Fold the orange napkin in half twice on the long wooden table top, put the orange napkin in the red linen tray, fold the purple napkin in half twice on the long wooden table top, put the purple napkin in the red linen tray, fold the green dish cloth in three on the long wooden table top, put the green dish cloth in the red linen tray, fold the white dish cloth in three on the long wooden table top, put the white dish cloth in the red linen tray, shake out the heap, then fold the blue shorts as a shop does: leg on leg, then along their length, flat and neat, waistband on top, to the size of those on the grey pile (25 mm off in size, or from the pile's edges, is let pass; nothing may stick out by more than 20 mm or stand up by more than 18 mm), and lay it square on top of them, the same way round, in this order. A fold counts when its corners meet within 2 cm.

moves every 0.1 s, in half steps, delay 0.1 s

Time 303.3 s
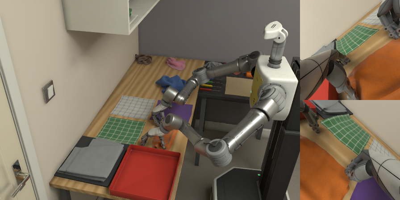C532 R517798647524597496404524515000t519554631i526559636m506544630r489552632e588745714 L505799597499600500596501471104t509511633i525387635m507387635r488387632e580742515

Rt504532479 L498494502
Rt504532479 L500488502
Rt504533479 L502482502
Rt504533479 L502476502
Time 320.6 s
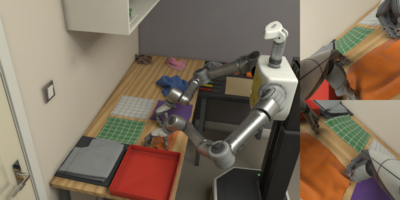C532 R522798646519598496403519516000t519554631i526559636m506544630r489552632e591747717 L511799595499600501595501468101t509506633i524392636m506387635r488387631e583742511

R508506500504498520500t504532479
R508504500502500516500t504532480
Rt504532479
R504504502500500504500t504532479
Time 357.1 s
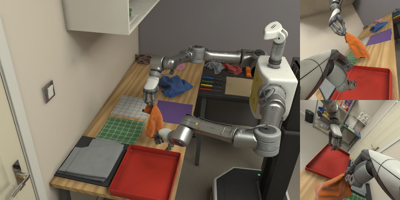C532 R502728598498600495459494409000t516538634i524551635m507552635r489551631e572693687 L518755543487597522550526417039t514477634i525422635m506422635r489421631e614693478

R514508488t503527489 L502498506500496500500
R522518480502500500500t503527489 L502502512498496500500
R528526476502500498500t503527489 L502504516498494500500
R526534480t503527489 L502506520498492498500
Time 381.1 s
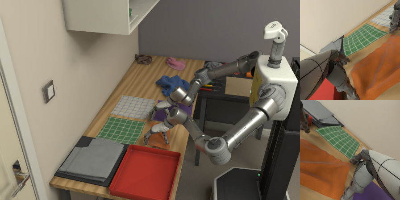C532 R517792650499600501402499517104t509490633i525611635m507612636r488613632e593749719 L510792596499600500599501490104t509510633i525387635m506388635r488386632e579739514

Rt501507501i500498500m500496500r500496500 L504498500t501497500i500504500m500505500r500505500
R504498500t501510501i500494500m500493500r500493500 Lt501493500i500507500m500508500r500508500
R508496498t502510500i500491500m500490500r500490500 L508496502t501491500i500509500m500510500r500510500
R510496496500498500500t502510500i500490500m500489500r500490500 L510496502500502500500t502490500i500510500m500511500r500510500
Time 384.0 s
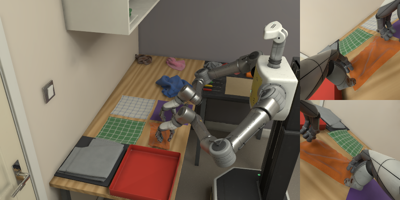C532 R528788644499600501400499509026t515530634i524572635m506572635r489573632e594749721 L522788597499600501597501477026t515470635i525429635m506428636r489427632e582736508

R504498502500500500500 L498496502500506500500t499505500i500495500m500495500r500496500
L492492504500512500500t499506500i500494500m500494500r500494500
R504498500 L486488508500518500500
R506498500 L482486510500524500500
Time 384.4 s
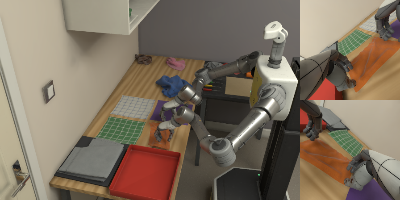C532 R529788644499600501400499509026t515530634i524572635m506572635r489573632e594749721 L520787597499600501595501469037t514476635i525423635m506423636r489422632e582734507

L480486512500528500500i500499500
R506500502 L480484514500530500500
R506498502500502500500 L480484516500530500500
R506498502 L478486518500530500500
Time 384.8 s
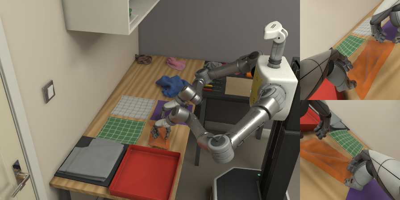C532 R529788644499600501400499510026t515530634i524572635m506572635r489573632e594750721 L516784600500600500586500449038t514476635i525422635m506422636r489421632e579729508

R506498500 L478488518500530500500
R508500500 L480488520500530500500e478470516
R508498502 L482488520500530500500
R506498502 L482490522500530500500
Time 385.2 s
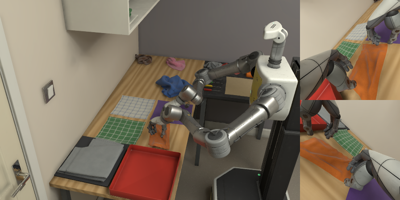C532 R530788644499600501400499510026t515530634i524572635m506572635r489573632e595750721 L511783604500600500572500431038t514476635i525422635m506422636r489421632e575722511

R506498502 L482494522500530500500
R506498502500502500500 L480494522500530500500
R506498502 L482496524498530498500
R506498500 L482496524498530498500
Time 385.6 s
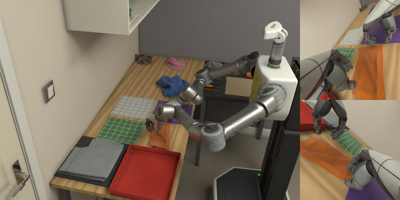C532 R531788644499600501401499511026t515530634i524572635m506572635r489573632e595751721 L506782609501600499555499417038t514476635i525422635m506422636r489421632e570718517

R506498500 L482496526498530500500
R506498502 L482498528496530500500
R506498502 L484498530496530500500
R506498502 L484496532496530500500
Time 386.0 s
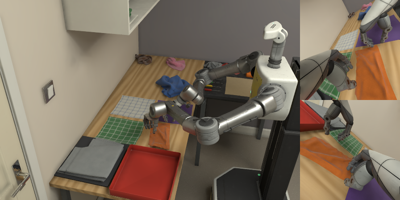C532 R532788644499600501401499511026t515530634i524572635m506572635r489573632e595751721 L502782614501600497535496406038t514476635i525422635m506422636r489421632e565716526

R508498500 L484496532496530500500
R508498500500502500500 L486496536496530500500
L488498538496530500500
R506498502 L490498540496530500500
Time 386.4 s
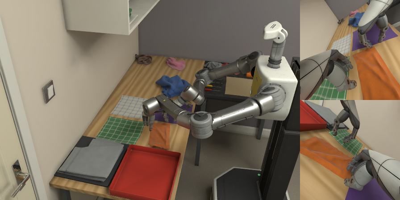C532 R533788644499600501401499512026t515530634i524572635m506572635r489573632e595751721 L499782621501600494513494401038t514476635i525422635m506422636r489421632e560717538

R506498502 L490498544496530498500e480498580
R506498502 L492498548496528498500
R506498500 L496500554494522500500
R506500500 L500506560494516502500
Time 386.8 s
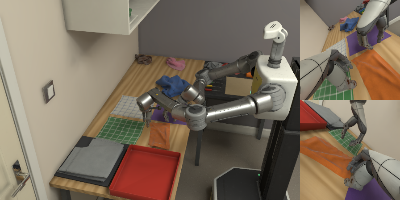C532 R534788644499600501401499512026t515530634i524572635m506572635r489573632e596751721 L497782631500600491493491401038t514476635i525422635m506422636r489421632e556716554

R506498500 L502510564494512502500
R506498500500502500500 L504512562494508502500
L504510552494506502500
L504508536496504502500
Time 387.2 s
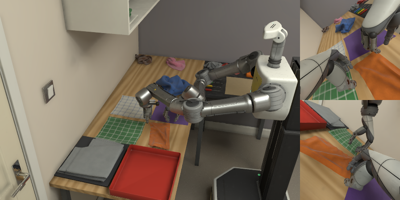C532 R535788644499600501401499512026t515530634i524572635m506572635r489573632e596752721 L497785644499599487486487402038t514476635i525422635m506422636r489421632e556718570

L504502516
hold
hold
hold
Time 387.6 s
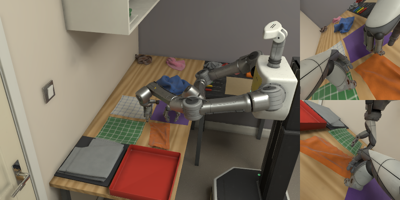C532 R535788644499600501401499512026t515530634i524572635m506572635r489573632e596752721 L497786646498599486485486402038t514476635i525422635m506422636r489421632e556718572

hold
hold
R504498500 L502498498
hold
R502498500
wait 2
R500500504t500499500i500501500m500501500r500501500 L506498504504504500500t500498500i500501500m500501500r500502500
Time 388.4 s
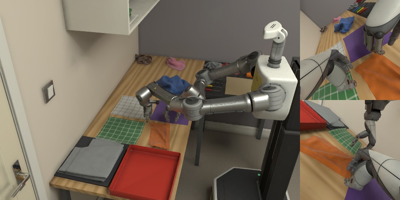C532 R535788644499600501401499513026t515530634i524572635m506572635r489573632e596752721 L497786646498599486485486402038t514476635i525422635m506422636r489421632e556718572

R498502508t499495500i500504500m500505500r500504500 L510500510508506498500t501494500i500504500m500505500r500505500
R494504514500502498500t499492500i500508500m500508500r500508500 L514504516514510496500t501494500i500505500m500506500r500506500
R492508518500504498500t498490500i500510500m500510500r500510500 L516508518518512496500t501495500i500505500m500506500r500506500
R492510520500504498500t498490500i500510500m500509500r500510500 L518512520520514494500t500496499m500502499
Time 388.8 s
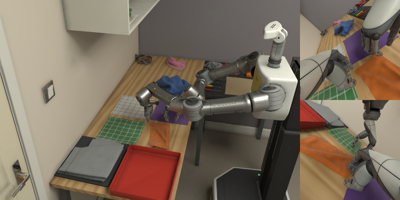C532 R533789647500600501401500514038t514524634i524578635m506578635r489578632e597752723 L498787649500600494479494402028t515471635i525426635m506427636r489426632e557721573

R494512518500504498500m500506500 L516514520522516494500t501487496i499507498m500504498
R496514516500504498500e504500508 L516518518522516494500t500499500i500501500m500501500
R496516512500504498500t500499500e502500506 L514520514522516494500t500494499i500504499m500503500
R498518506e504504500 L512520512520514496500t500491497i500506498m500504499
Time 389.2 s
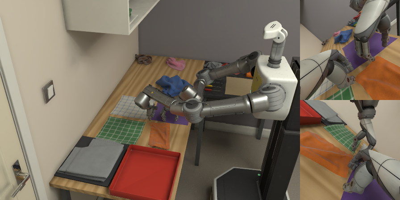C532 R532792650502600501401502516054t513516634i524586635m506585635r489586632e598752724 L501790654504599509469510406018t516464633i524431635m506430635r489429632e558726579

R502520500500502500500e506508498 L512522508514512496500t499505501i500499501m500499501
R502520500 L512524504508506498500m500497501
R502518500 L514522504
R502514498 L510518500
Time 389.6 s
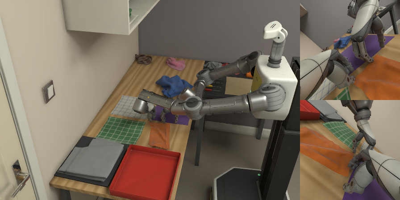C532 R532797651502600501402502518054t513516634i524586635m506586635r489586632e599754724 L503796656508598518463520409021t516468634i525430636m506430635r489429632e561728588

R502510498 L508512498t500501500
L508506498
hold
hold
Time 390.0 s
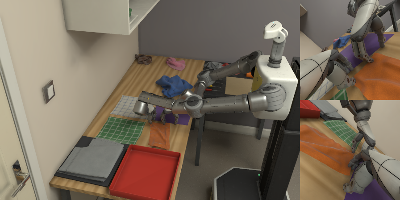C532 R532798651502600501402502518054t513516634i524586635m506586635r489586632e599755724 L503798656508598518463519409023t515469634i525430636m506429636r489429632e561727592

hold
L508504496
Ri501499500 L508504492t500502501
L508504488
L508504484
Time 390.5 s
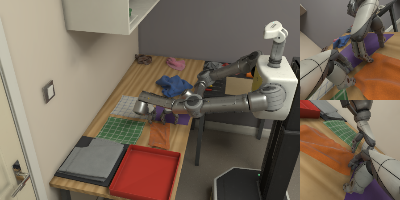C532 R532798651502600501402502518054t513516634i525586635m506586635r489586632e599755724 L503798656507598517462519409021t516467634i525430636m506429636r489429632e561728590

Ri500500501 L510504482t499505502
L508502480t499507502
L506502480
L506504480t498510502
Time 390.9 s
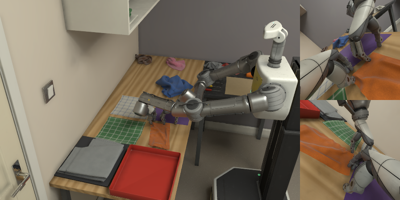C532 R532798651502600501402502518054t513516634i525585636m506586635r489586632e599755724 L503798653507598518462519409019t516464634i525430636m506429636r489429632e560730584

L506504484t498511502e496496496
L504504486t498512502e496494506
L504504490500500500500t498513502
Ri499500499 Lt498514502
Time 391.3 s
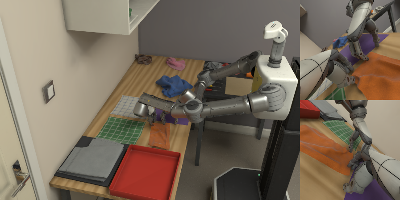C532 R532798651502600501402502518054t513516634i525585636m506586635r489586632e599755724 L503798652508598518462519409019t516464634i525430636m506429636r489429632e560729582

Lt498514502
Lt497515502
hold
L504504492t497516502
L502504490
L502504488t497515501
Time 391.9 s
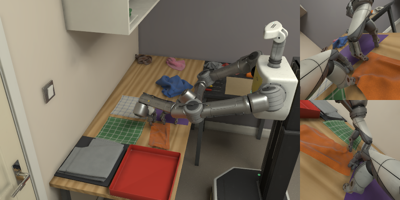C532 R532798651502600501402502517054t513516634i524586635m506586635r489586632e599755724 L503798651508598518462519409022t516468634i525430636m506429636r489429632e560729581

L502506484t497515501
Ri500500501 L502506482
L502506482
Ri501500501 L500506482
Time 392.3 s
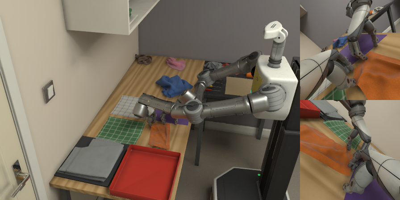C532 R532798651502600501402502517054t513516634i524586635m506586635r489586632e599755724 L502798649507598518462519409025t515471634i525430636m506429636r489429632e559729580

L500506484
L502506486t498512502
hold
Ri500501499 Lt498511502
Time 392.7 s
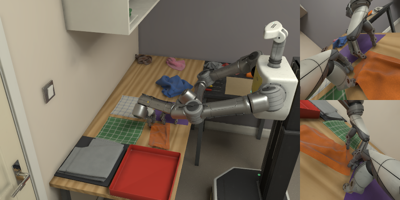C532 R532798651502600501402502518054t513516634i525585636m506586635r489586632e599755724 L502798648507598518462519409025t515470634i525430636m506429636r489429632e559729579

hold
hold
L508506496
L514504498t498511502
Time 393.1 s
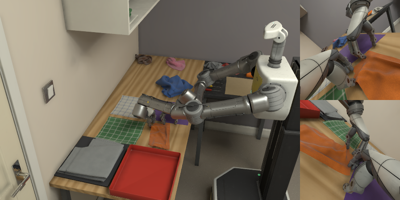C532 R532798651502600501402502518054t513516634i525586635m506586635r489586632e599755724 L502798648507598518462519409025t515470634i525430636m506429636r489429632e559729579

L516504498498500500500
L514506498494500502500t499508501
L512508500490500504500t499505501
Ri500500501 L510508500484498506500t499504500
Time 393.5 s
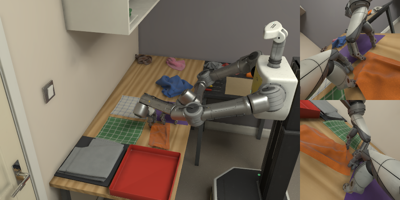C532 R532798651502600501402502518054t513516634i525586635m506586635r489586632e599755724 L503797648506599514461515409029t514475635i525430636m506429636r489429632e559729575

L508508500482498506500t500502500
L508508500482498506500t500501500
L506504502480500506500t500500499
L506502502480500508500t500499500
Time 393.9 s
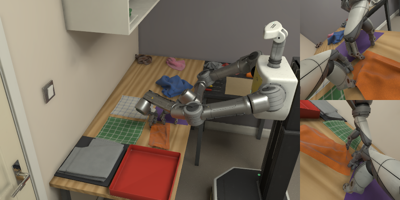C532 R532798651502600501402502518054t513516634i525585636m506586635r489586632e599755724 L504798648501600501462501408029t514475635i525430636m506429636r489429632e558727576

L506500502482500508500t500497500
L504500500484500506500t501495500i500499500
L504502500488500506500
L504502500490500504500i501499500
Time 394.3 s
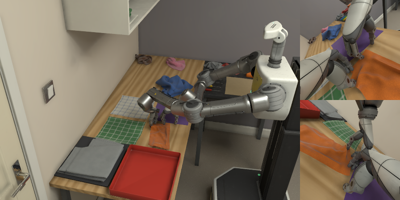C532 R532798651502600501402502518054t513516634i525585636m506586635r489586632e599755724 L504798649496599489461488408026t515471635i524430635m506429636r489429632e558725578

hold
Li501498500
Ri500501499
hold
L504502496500500502500
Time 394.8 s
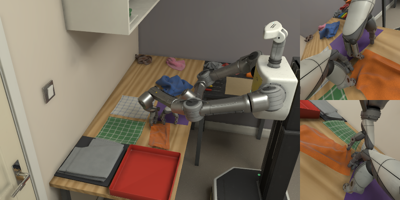C532 R532798651502600501402502518054t513516634i525586635m506586635r489586632e599755724 L504798649495599486462485409024t515470635i525430635m506429635r489429632e558724579

L504502496498500506500i500498501e500496494
L506502496498500510500e496494486
R502498498 L506502496498502510500i500497501
Ri500500501 L504502498500502510500
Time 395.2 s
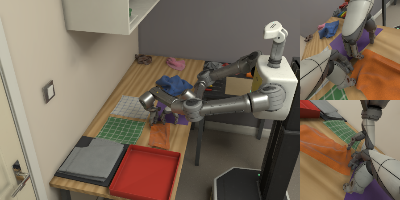C532 R532798651502600501402502518054t513516634i525586635m506586635r489586632e599755724 L505798649490598485462483409024t515470635i525431635m506429635r489429632e557723575

R504498498 Li500497501
R510498498
R512500498
R512500498
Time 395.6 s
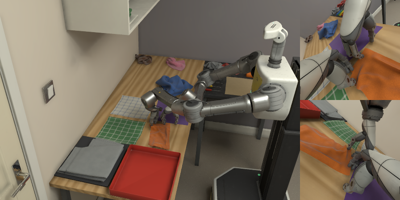C532 R533798650502600501402502518054t513516634i525586636m506586635r489586632e600755724 L505798649487598486462482409024t515470635i525430635m506429635r489429632e557723574

R512498498i500499500 Li500496502
R512500498
R512500498 L502504496
R512500498
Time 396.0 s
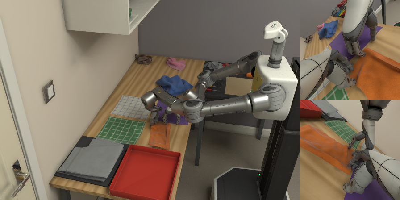C532 R535798650502600501402502518054t513516634i525586636m506586635r489586632e601756724 L505797649487598486462482409024t515470635i525431636m506429635r489429632e557723573

R512500498 Li501495501
R512498498
R512498498i500499499 Li501495500
R512500498
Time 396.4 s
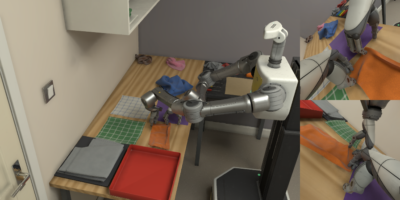C532 R538798650502600501402502518054t513516634i525586636m506586635r489586632e601757725 L504797649487598486462482409024t515470635i525430636m506429635r489429632e557723573

hold
Li500495501
Ri500500501
hold
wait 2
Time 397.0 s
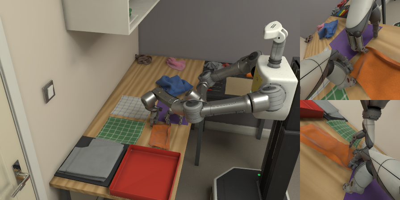C532 R539798650502600501402502518054t513516634i525585636m506586635r489586632e602757725 L504798649487598486462482409024t515470635i525430635m506429635r489429632e557723573

hold
R502500498 Li501495502
hold
R500500498
Ri500500499
hold
R504500500 Li500494501
R508498498
R510498498
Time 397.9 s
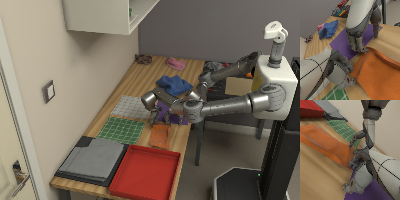C532 R539798649502600501402502518054t513516634i525586635m506586635r489586632e602757724 L504798649487598486462482409024t515470635i525430635m506429635r489429632e557723573

R510498498i500500501
R510500500
R510500500 Li501494501
R508498500e498496504
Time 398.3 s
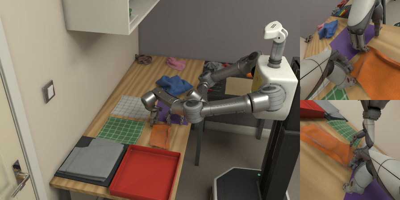C532 R541798649502600501402502518054t513516634i525587636m506586635r489586632e603758725 L505798649487598486462482409024t515470635i525430635m506429635r489429632e557723573

Re498496502
hold
R502500498i500499499
hold
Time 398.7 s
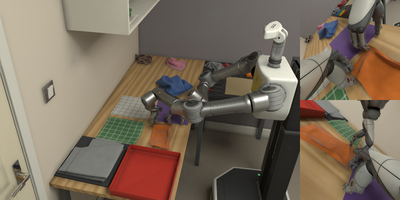C532 R542798649502600501402502518054t513516634i525586635m506586635r489586632e602758725 L504798649487598486462482409025t515470635i525429635m506429635r489429632e557723573

Ri500499499
R502496500i500499500
R502488500i500500501 L504500500i501494502
R500478500 L502496500
R500472500500496500500 L502492502
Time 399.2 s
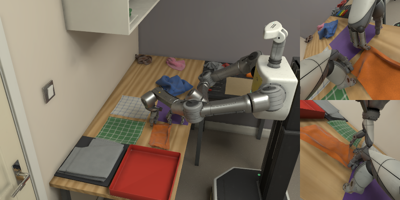C532 R542796649502600501402502518054t513516634i525586636m506586635r489586632e602757725 L504797649487598486462482409026t515470635i525428636m506429635r489429632e557723573

R502472498500490500500 L502486504i500496501
R502472498500482500500 L500482504i500499500
R500474496498476500500e492470522 L500478502i499504499
R498476496498474500500 L500478498502498500500i499505499
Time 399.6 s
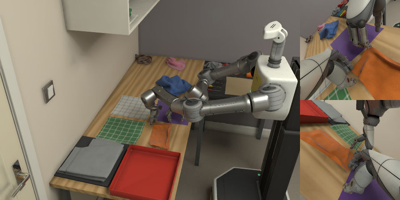C532 R541791649502600501400502506054t513516634i525586636m506586635r489586632e601753728 L504794650487598485462482409027t515470635i525425637m506429635r489429632e557721574

R498478494500472500500 L500480496504494498500
R498478492500472500500 L500482494506492496500i500502499
R496480492498472500500 L500482494506494494500
R496482492498474502500 L500482492506494494500
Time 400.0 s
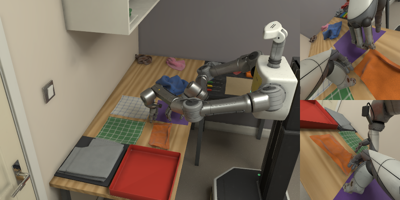C532 R540786647502600501401502485054t513516634i525586636m506586635r489586632e600747732 L504791649490599488465486407024t515470635i525429635m506429635r489429632e556720571

R496484490500474502500 L500480490506494496500
R494486486500472500500 L500482486506494496500
R492488486498472500500 L498482484508494496500
R492488486498474500500 L498482484508494494500
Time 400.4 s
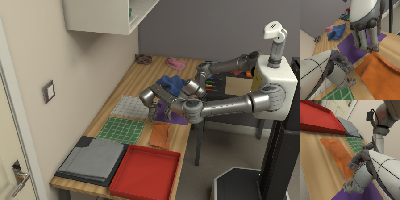C532 R539784645501600501406501465054t513516634i525586636m506586635r489586632e599743734 L503787647494600493469491405025t515470635i525429635m506429635r489429632e556720567

R492490486500474500500 L498482482506494494500
R492490484500472500500 L500484482506494496500
R492492482498474500500 L500484480506494496500
R490494482498476500500e488478498 L500486478504494496500
